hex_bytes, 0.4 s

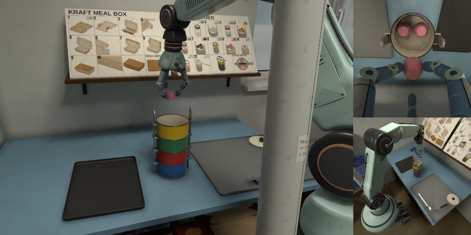R -15 234 846, -4 99 12, -98 -6 20, 64, tips 0 -26 146, 24 16 147, -56 32 146. Base. Camera 545, 1 37 93, 100 -3 0

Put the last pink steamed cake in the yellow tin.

8557D79F68277CF7F9A78800800800800800800800800800800800800
